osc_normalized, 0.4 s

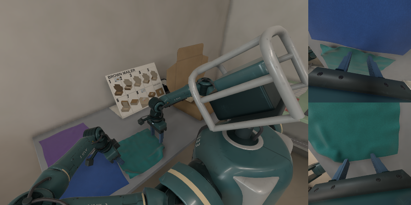R 417 -30 24, 0 0 -100, 99 -10 0, 63. L 433 198 23, 0 -38 -92, 100 -9 3, 46. Base. Camera -52 391 624, 65 -56 -52, -66 -75 -2

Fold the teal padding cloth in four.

[-0.037, 0.017, 0.000, 0.029, 0.007, -0.013, 0.12, 0.000, -0.012, -0.003, 0.180, 0.008, -0.009, 0.17, 0.000, 0.000, 0.000]
